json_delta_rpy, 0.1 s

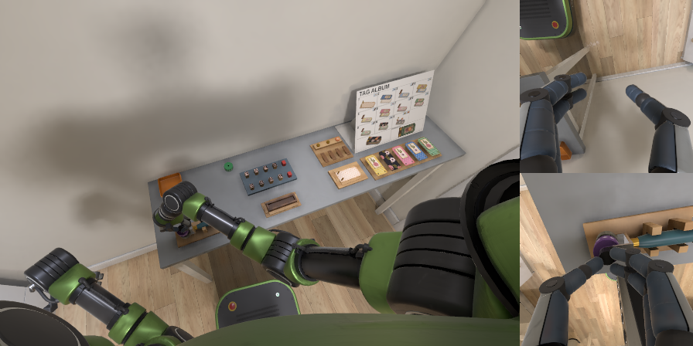R 417 217 98, 0 0 -100, 8 -100 0, 8, tips 0 -13 143, 12 13 145, -12 11 145. L 293 501 132, 0 0 -100, 15 99 0, 51, tips 0 34 145, 12 -33 146, -12 -33 146. Base. Camera 98 -13 922, 50 -12 -86, -22 -97 0

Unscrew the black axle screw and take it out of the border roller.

{"right": {"rotation": {"roll": -0.1, "pitch": 0.1, "yaw": 10.7}, "grip": 0.02, "thumb": {"thumb_x": 0.0, "thumb_y": 1.0, "thumb_z": -1.0}, "index": {"index_x": 0.0, "index_y": -2.0, "index_z": -0.5}, "middle": {"middle_x": 0.0, "middle_y": -1.6, "middle_z": 0.3}}}
